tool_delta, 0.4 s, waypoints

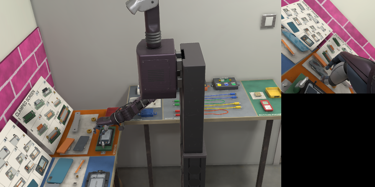R -306 989 1276, -46 89 2, -89 -46 4, 11, tips 13 23 105, 13 55 106, 5 37 63, -9 33 56, -18 32 51. Base. Camera 1072, -4 51 86, 100 8 0

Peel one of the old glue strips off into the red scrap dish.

R502489523500500501497t500502500i500499500m500500500r500501500l501500499 B500500500
